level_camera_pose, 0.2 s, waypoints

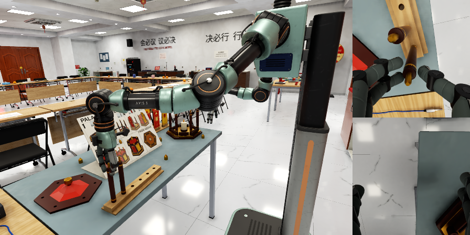R 259 421 1395, 0 100 0, -49 0 -87, 126, tips 0 -75 146, 12 74 147, -12 74 147. L -237 344 590, -4 100 5, 66 7 -75, 19, tips 0 18 145, 12 -19 146, -12 -17 146. Base. Camera 1249, -1 28 96, 100 3 0
R565605599500600500451500413126t500500500i500500500m500500500 L441586398496600505566507425019t500500500i500500500m500500500 B500500500

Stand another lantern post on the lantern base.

L441586397496600505566507425020t500500501i500501500m500501501
